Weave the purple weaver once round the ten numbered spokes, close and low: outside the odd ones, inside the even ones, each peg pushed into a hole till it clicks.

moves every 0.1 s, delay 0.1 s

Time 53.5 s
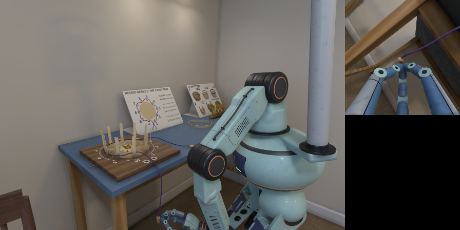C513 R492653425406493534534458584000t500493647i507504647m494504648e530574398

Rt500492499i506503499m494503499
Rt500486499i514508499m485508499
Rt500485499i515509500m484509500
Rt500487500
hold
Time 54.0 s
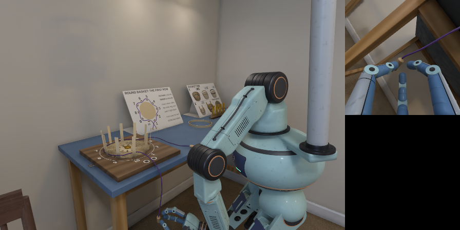C513 R492653425406493534534458584027t500479646i519511646m481511646e530574398

hold
hold
hold
hold
hold
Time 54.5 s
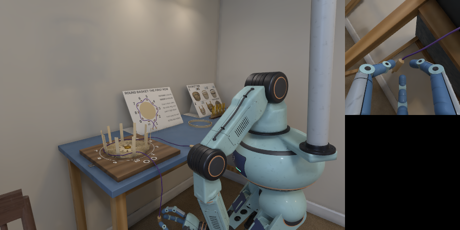C513 R492653425406493534534458584037t500474646i523513647m477513647e530574398

R500501501499500500500
R500502502498500501500
R499502502497500501500
R499502502497500501500
R500503502497500501500
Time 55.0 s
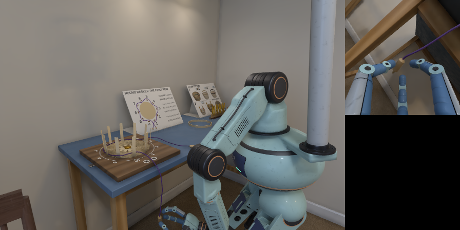C513 R492654426406493534534461585037t500474646i523513647m477513647e530575399

R500503501498499501500
R500502501498499501500
R500501501
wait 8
R499500500
R497500500500500501500
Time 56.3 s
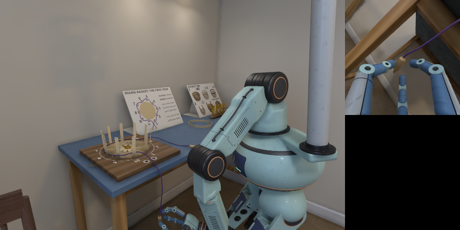C513 R492655427406492533534464587037t500474646i523513647m477513647e530576400

R495500501500500503500
R494501501501500503500
R495501500501499503500
R496500500
R498500500500500501500
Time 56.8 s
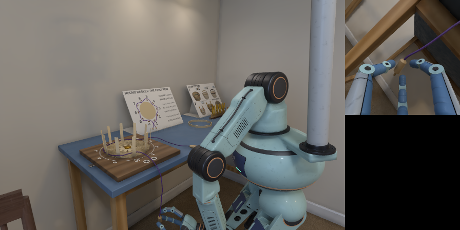C513 R489655427406488533535465587037t500474646i523513647m477513647e530578402

hold
hold
hold
Rt500505500i496498500m505497500
hold
Rt500505500i496498500
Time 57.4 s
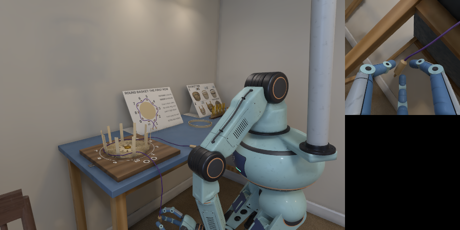C513 R489655427406487533535465587032t500476646i521512647m479512647e530578403

Rt500505500i496497500m505497500
Rt500505500i496497500m505497500
Rt500505500i496497500m505497500
Rt500499500i495497500m500499499
Rt500504498i496497498m506496497
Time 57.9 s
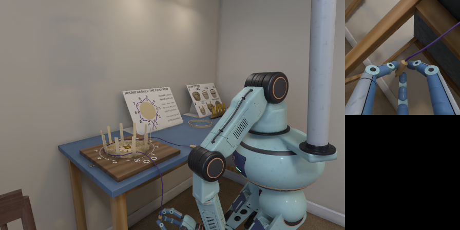C513 R489655427406487533535465587021t500481647i516509647m484510648e530578403

Rt500509496i492495495m511493494
Rt500513494i490494493m514491492
Ri492494495m510491494
Ri493496496m507495496
Rt500503499i495498498
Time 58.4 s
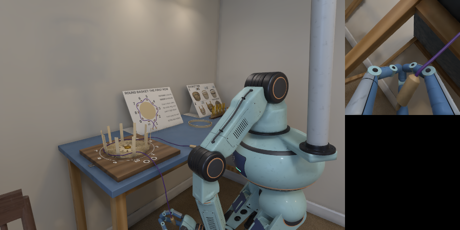C513 R489655427406487533535465587000t500491642i508503642m494503642e530578403

Rt500497504i503503505m496503505
Rm497503505
Rt500499503i501502504m498501504
Rt500503501i497499501m502499501
Rt500504500i496497500m504498500
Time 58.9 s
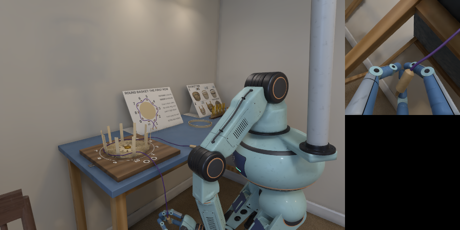C513 R489655427406487533535465587005t500489647i509506647m492505647e530578403

Rt500505500i495497500m505497500
Rt500493500i506503500m493504500
Rt500485499i515509499m484509499
Rt500483499i515509499
Rt500489500
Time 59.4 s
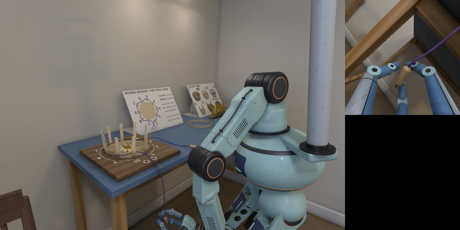C513 R489655427406487533535465587020t500481646i515509647m485509646e530578403

hold
hold
hold
hold
hold
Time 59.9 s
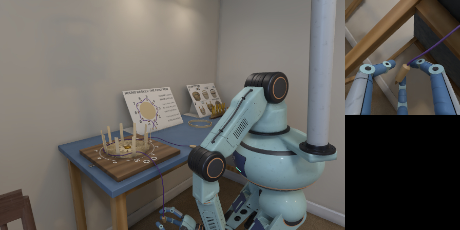C513 R489655427406487533535465587036t500474647i523513647m478513646e530578403

hold
hold
R501499500501500499500
R503498499501499498500
R504498498501499497500
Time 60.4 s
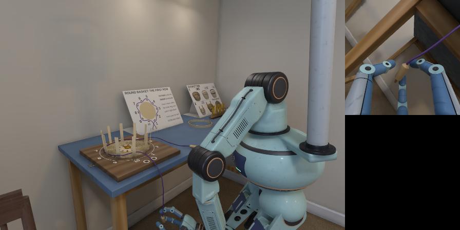C513 R489655427406488533535464587036t500474647i523513647m478513646e530578403

R504497499502499496500
R504497499502499496500
R504497499502499497500
R503498499502499497500
R502498499502499498500
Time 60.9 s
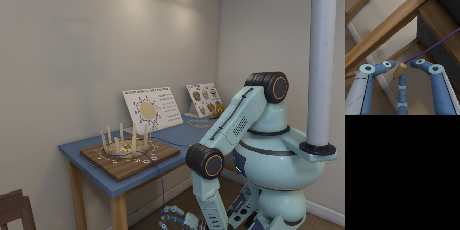C513 R492653426405494530530459586036t500474647i523513647m478513646e528574400

R501499499501499499500
hold
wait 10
R501500499
hold
hold
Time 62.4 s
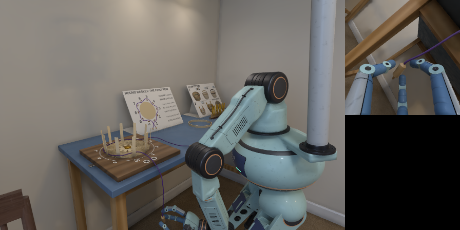C513 R492653426405494529529458586036t500474647i523513647m478513646e528574400

hold
R501499500
hold
R501500500
hold
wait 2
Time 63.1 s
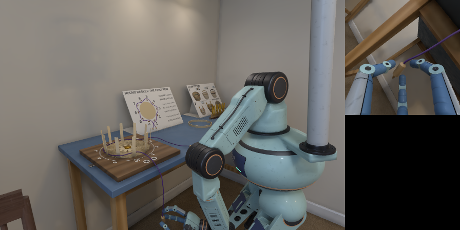C513 R492653426405494529529457586036t500474647i523513647m478513646e528574399

hold
R499500500
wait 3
Rt500505500i496497500m504498500
hold
Rt500505500i496497500m504498500
Rt500505500i495498500m504498500
Rt500505500i495498500m504498500
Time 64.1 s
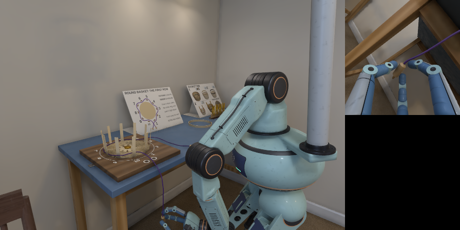C513 R492653426405494529529458586027t500479647i519511647m481511646e528574400

Rt500505500i495498500m504498500
Rt500501500i495497500m504497500
Ri495497500m499500500
Rt500507497i493495496m507495496
Rt500519491i481488487m519488488
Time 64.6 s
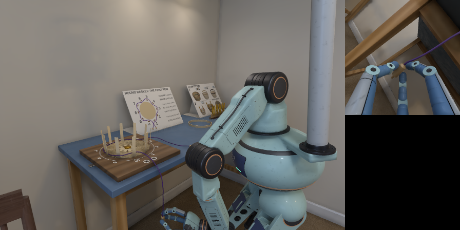C513 R492653426405494529529458586019t500482647i513508647m484510647e528574400

Rt500527485i472483477m530482478
Rt500528483i471481475m528482477
Ri475482478m522482481
hold
hold
R501498498497501498500
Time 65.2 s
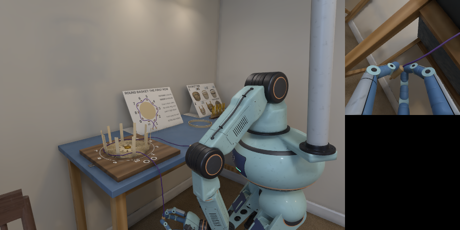C513 R492653426405494529529458586007t500484647i506507643m495508642e528574400

R504496495494502497500
R508492490490504494500
R511487484486505491500
R515482481484507488500
R519478480484509486500
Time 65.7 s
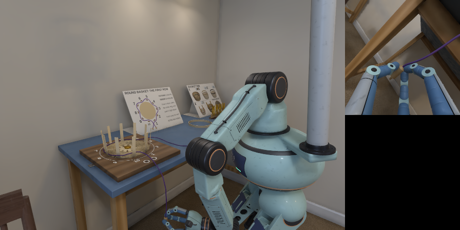C513 R495650421406508533529468590007t500484647i506507643m495508642e528563389

R522476479486510485500
R522476479488510483500
R521475480490509482500
R521474481491508483500
R521474481491508483500
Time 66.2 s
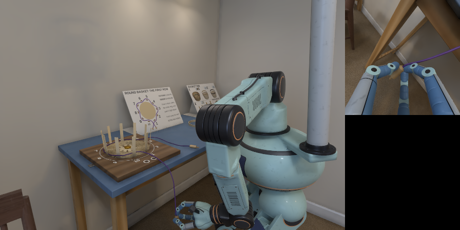C513 R508637409421546541537482591007t500484647i507507643m495508642e534524366

R520473481491508483500
R520473482491508484500
R520474482491508485500
R518478482491506486500
R517481483492505488500
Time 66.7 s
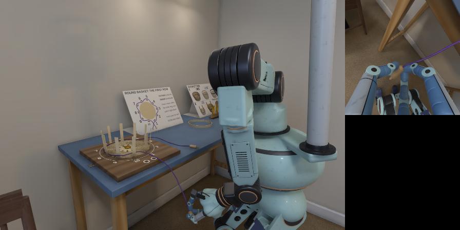C513 R519625401442571540543486589007t500484647i507507643m495508642e538497365

R516486485495504492500
R515491486497502495500
R515494486498501496500
R514496487498501497500
R514497487498501497500
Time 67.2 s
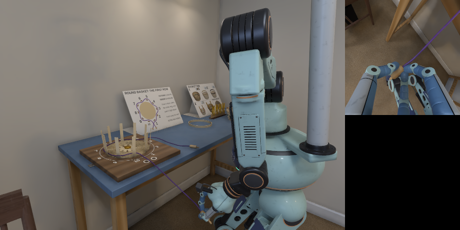C513 R528618392454581536546488588007t500484647i507507643m496508642e544482366

R514496487498501498500
R513497489498501498500
R511498491
R507498493499500498500
R505499496
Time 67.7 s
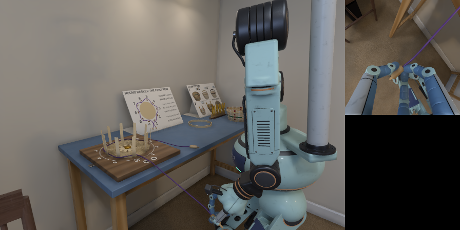C513 R536617386458584533547489588007t500484647i507507643m496508642e551478364

hold
R500500499
hold
hold
hold
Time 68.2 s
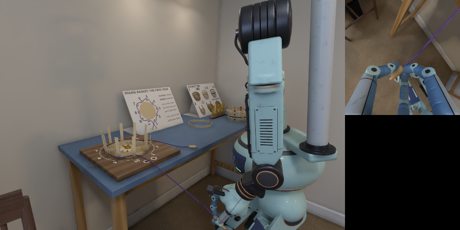C513 R536617385459585533547489588007t500484647i507507643m496508642e551477364

hold
hold
hold
hold
hold
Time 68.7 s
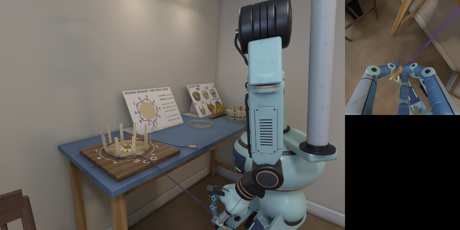C513 R536617385459585533547489588007t500484647i507507643m496508642e551477364

R502497499
R503494497501501501500
R505491494501502503500
R506487493502502504500
R504483495505503507500
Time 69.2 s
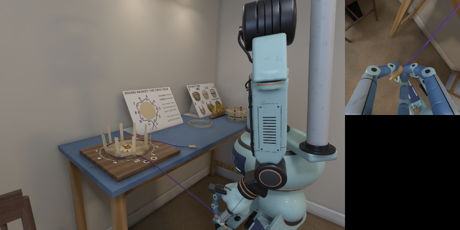C513 R537614384457584534548489587007t500484647i507507643m496508642e554475364

R501481499508504511500
R495481507513506516500
R488482514517507519500
R483481519520507520500
R480480522521509520500
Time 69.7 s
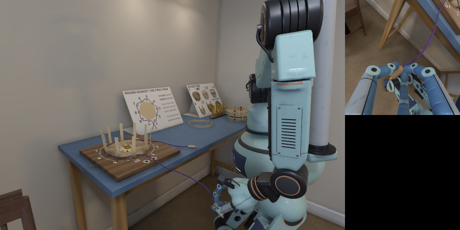C513 R535602387442560556560485578007t500484647i507507643m496508642e562480358

R480480524520513518500
R479480525519518515500
R478480527516523511500
R479481528514527508500
R479481530514528506500
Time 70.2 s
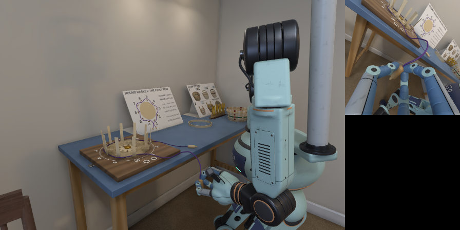C513 R525591400452525584583482553007t500484647i507507643m496508642e550490359

R478481531513528504500
R477483531510525503500
R477486533508522502500
R476489534506516501500
R475492534503511500500
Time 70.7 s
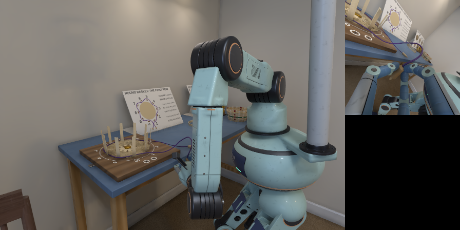C513 R514580419501503600598482500007t500484647i507507643m496508642e523495379

R473495533501508500500
R472497532501506500500
R470498529500503500500
R469498526500501500500
R468499521
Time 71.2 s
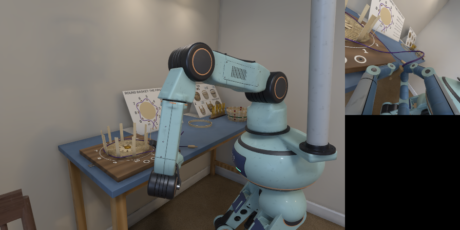C513 R498578436514501599597482487007t500484647i507507643m496508642e512496395

R469500516500498500500
R472501512
R477501508500498500500
R484500505
R491500502
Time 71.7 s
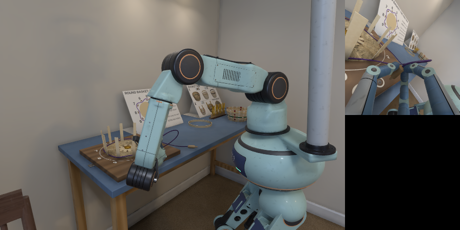C513 R484578444513501599598482487007t500484647i507507643m496508642e508499401

R496500501
R499500501500499500500
R500500500
hold
hold
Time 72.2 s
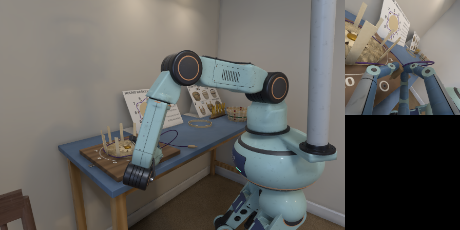C513 R482578445512501599598482488007t500484647i507507643m496508642e508499401

R499502498
R498504496500500499500
R498505495500500498500
R498507495500500498500
R498507497
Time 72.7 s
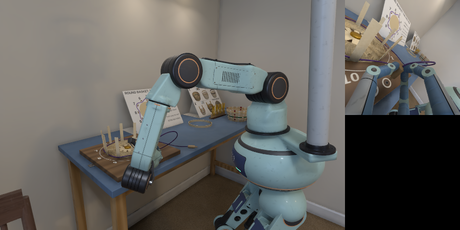C513 R481579443512501599597480488007t500484647i507507643m496508642e508501401

R499504499500499499500
R500502500
R500501500500500500500
hold
hold
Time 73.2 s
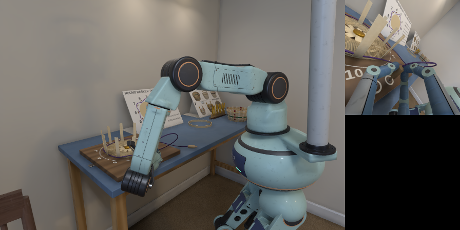C513 R481581442512500599597479489007t500484647i507507643m496508642e508504400

hold
R501502500
R501505500
R500506499
R499505500
R500506500
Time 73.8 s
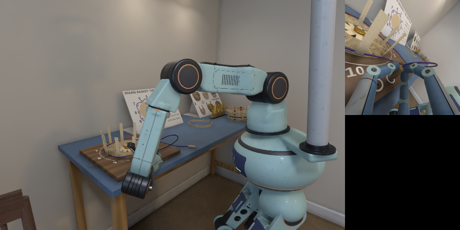C513 R481583442512500599597479489007t500484647i507507643m496508642e508505400

R500507500
R500507500
R500507500
R500508500
R500507500
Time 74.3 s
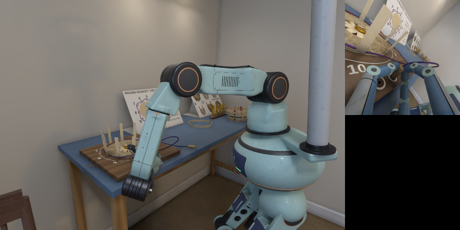C513 R481585442512500599597480489008t500484647i508507644m497508642e507508400

hold
hold
hold
R501506500498500501500
R501506500498500503500
R501503499499500503500
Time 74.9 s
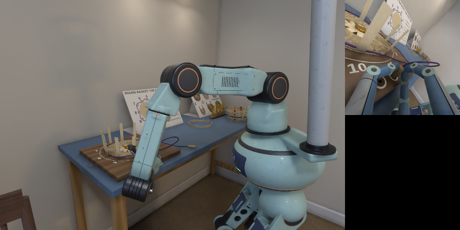C513 R481586442512501599598482489008t500483647i508507644m497508642e507508400

R501503499499500503500
hold
R500504499
R500505500
R500506500
R500506499
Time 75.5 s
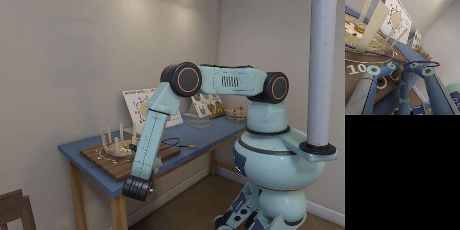C513 R482586442511501599598485489008t500483647i508507644m497508642e507508400

R499500500500500500500
R500500500499500500500
hold
hold
hold
